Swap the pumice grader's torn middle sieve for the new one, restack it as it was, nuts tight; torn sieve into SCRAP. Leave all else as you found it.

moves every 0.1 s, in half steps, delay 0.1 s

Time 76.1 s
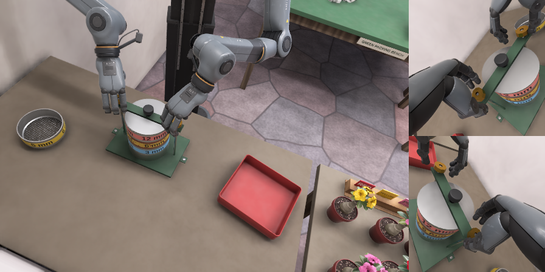C555 R464661385500600501521500402048t522513624i526578625m506578625r485578621e391589465 L509661371500600500572500569047t516485624i526422625m506422625r485422621e587637447

R504500456t496505500
R523500464t499508500 L500500497
R539500479t503509500
R547500501t507509500 L504500499
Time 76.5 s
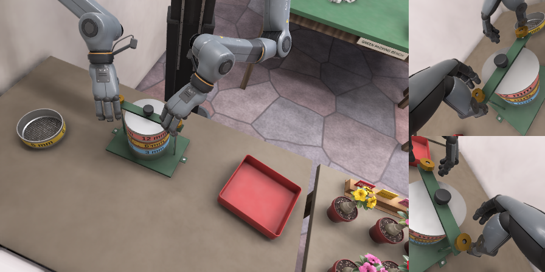C555 R462661378499600501521501402052t510510623i526578625m506578625r485578621e392591461 L508661371500600500572500569047t516485624i526422625m506422625r485422621e587637447

R549500523t510506501 L507500499
R528502539t509497501
R499500544t505494501
R475498533t501495500 L495498504
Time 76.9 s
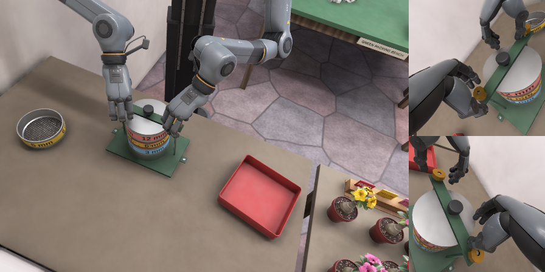C555 R471661381500600501521501402040t517521623i526578625m506578625r485578621e394596460 L510661370500600501572500570047t516485624i526422625m506422625r485422621e587637447

R467500519t498496500
R477500516t497497500 L497502500
R492500519t497499500
R501498514 L503500500
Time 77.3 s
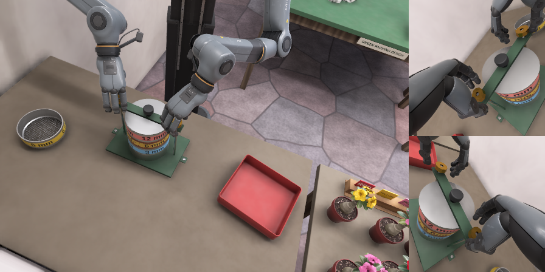C555 R465661387500600500521500402046t518516623i526578625m506578625r485578621e390590466 L508661371500600500572500569047t516485624i526422625m506422625r485422621e587637447

R502498506
hold
L499500498
hold
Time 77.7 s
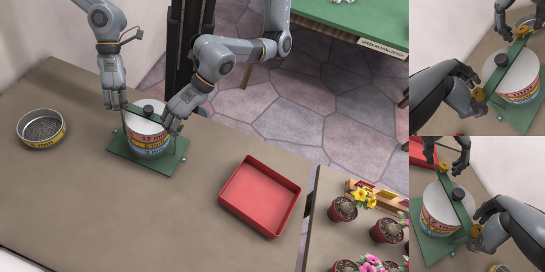C555 R465661389500600500521500402046t517516623i526578625m506578625r485578621e390588467 L509661371500600500572500569047t516485624i526422625m506422625r485422621e587637447

hold
R500502500t500506500i499494500m500494500r501494500 Lt500494500i499506500m500506500r501506500
R500504500t500511500i499489500m500488500r501488500 L500502500t500489500i499512500m500511500r501511500
Rt500512500i499488500m500487500r501487500 Lt500488500i499513500m500512500r501512500
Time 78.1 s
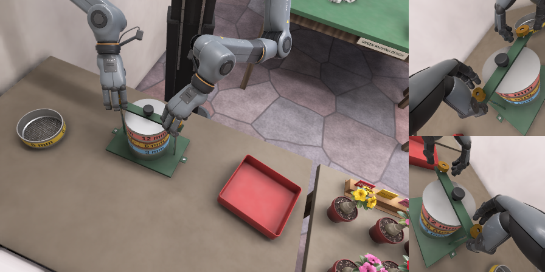C555 R465661389500600501521501402041t516518624i526575625m506575625r485575621e390589467 L509661371500600501572500569041t516483624i526425625m506425625r485425621e587637447

Rt500510500i499494500m500494500r501494499 Lt500489500i499507500m500505500r500505500
Rt500499500i499494500m500498500r500495499 Lt501496500i500505500m500505500r500505500
Rt501512497i499493498m500495498r500495500 Lt501492498i500506498m500502499r501506500
R499500498t503527490i499485495m500490496 Lt503480493i499513495m500505497
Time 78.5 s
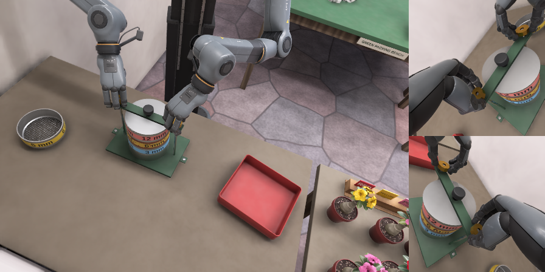C555 R465661389500600501521501402025t517525624i525565625m506568625r486565621e390589467 L509661371500600500572500569023t516475624i525435625m506434625r486435621e587637447

Rt504536484i499482492m500488494 Lt503470488i499517493m500508496
Rt503527490i499487495m500490496 Lt503473490i499515495m500507498
R499498498498498501500t502525491m500488496r500498500 L499500498500498500500t504471489i499516494m500508497
R500498497498486501500t503526490i499485495m500486496r500498500 L500498497500486500500i499517494
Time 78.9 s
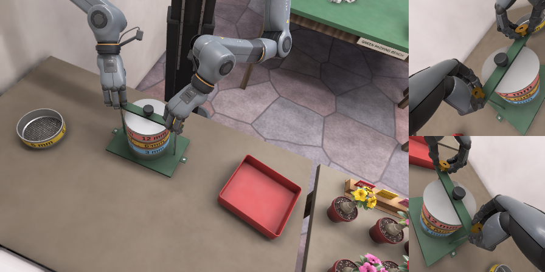C555 R465661389500600500521500402019t517529623i525563624m506568625r486561621e390589467 L509661371500600501572500570020t515472623i525436624m506434624r486439621e587637447

R500496497500470500500t502522492i499488496m500488496 L500496497500470500500t505473490i499516494
R499498498502446499500 L498498497500446500500t504476491i499515495m500508497
R500498497502426499500t502523492 L499500498500426500500t504478492i499514495m500507497e462514517
R499498496502426499500t502521493i499489496m500489496 L499500498500426500500t504479493i499513496e478500495
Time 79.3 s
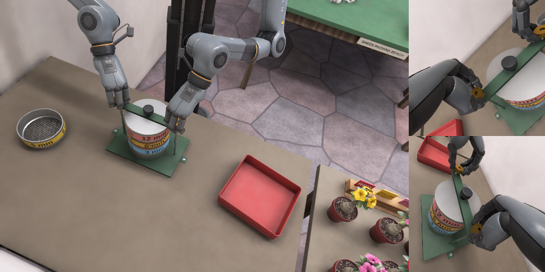C555 R465661389499600501550501413019t517529623i525562624m506567625r486559621e389583467 L509661371500600501547499588020t516472623i525436624m506434624r486439621e583639450

R499498496500434497500t501520494i499490497e505448468 L500502497502432499500t504480494m500507498e490488475
R501494494499442498500t501519494i499491497m500490496 L500500497502440499500t503481494i499512496e491484469
R502490493500456500500t500518494 L502494499499456498500m500506498
R503486495500468500500t500519494i499493498m500492497 L500488500499472498500e489490480
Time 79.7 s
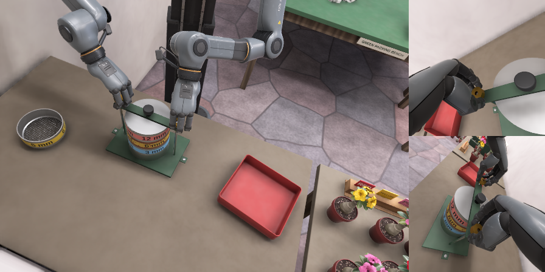C555 R464661389500600501584501446020t518527623i525562624m506566625r486559621e390572461 L509660371500600500501500600020t516472623i525436624m506434624r486439621e580638447

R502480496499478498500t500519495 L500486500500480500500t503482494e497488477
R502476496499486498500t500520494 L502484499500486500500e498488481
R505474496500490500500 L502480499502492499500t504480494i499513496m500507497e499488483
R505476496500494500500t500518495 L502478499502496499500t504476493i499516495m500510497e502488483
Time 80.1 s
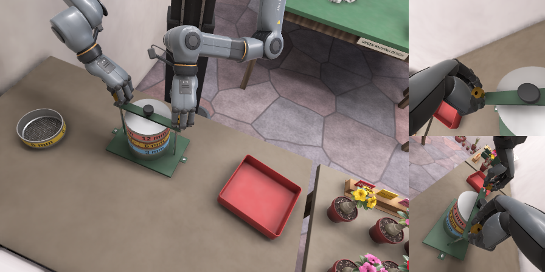C555 R464657389500600500591500459019t517529623i525562624m506566625r486559621e391569459 L508657371500600500486500599020t516472623i525436624m506434624r486439621e578636443

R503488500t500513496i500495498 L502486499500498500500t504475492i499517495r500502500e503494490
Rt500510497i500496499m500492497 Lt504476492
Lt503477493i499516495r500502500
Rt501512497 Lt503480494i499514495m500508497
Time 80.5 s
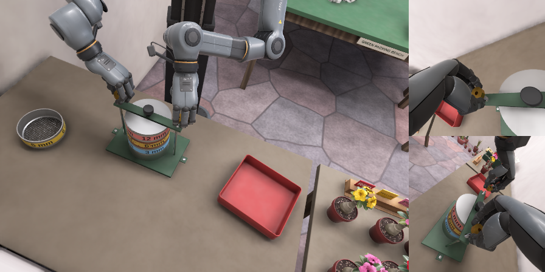C555 R465655389500600500592500460020t516528623i525562624m506567625r486559621e391568459 L509655371500600500485500599020t516472623i525436625m506435625r486441621e578634441

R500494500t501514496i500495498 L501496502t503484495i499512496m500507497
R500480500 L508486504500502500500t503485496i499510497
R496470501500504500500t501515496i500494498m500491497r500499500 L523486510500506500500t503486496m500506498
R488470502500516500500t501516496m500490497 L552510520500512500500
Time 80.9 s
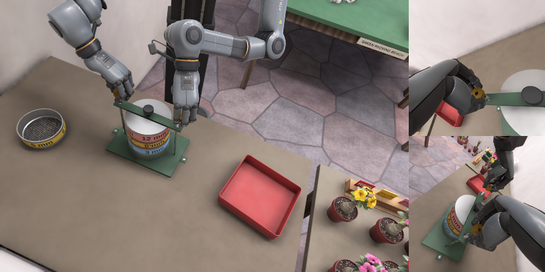C555 R464652388500600500592500460020t516528623i525562624m506567625r486559621e391567460 L510653371500600500486500599020t516473623i525437625m506435624r486442621e579634441

R481482505500526500500t501517495i500493498 L578536527500518500500t502485496
R477502506501532502500 L590546533500522500500t502483496i499511497
R472516504500534500500t501515495 L587550533500522500500t502482495i499511496e600496568
R471522502500536500500t501515496i500494498 L576558529501520502500e588488566
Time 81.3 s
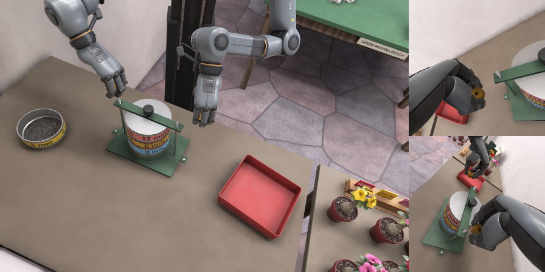C555 R460650389500600501581501442019t516529623i525562624m506567625r486558621e390562465 L527661378500600500500500600020t516473623i525437625m506435624r486442621e595637451

R471524502498536501500t501514496 L563566521501516502500t503483496e569488561
R470526504498536501500 L546572517500510500500m500507498e546492548
R470524504500536500500i500495499 L532574511500506500500
R471522502500536500500 L519576508500504500500
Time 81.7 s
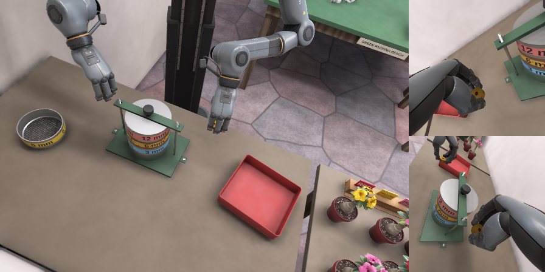C555 R453656390499600501563501422019t516528623i525562624m506567625r486558621e390562469 L539676383500600500511500599020t516473624i525437625m506435625r486442621e610634464

R474522503497536500500t502513497 L508574504
R472524504497536500500 L503572500t502484496i499509498m500505498
R471524502500536500500t502514496i500494498m500490496 L500570500t502485496
R471524502500536500500t501515496 L500570500t502486496
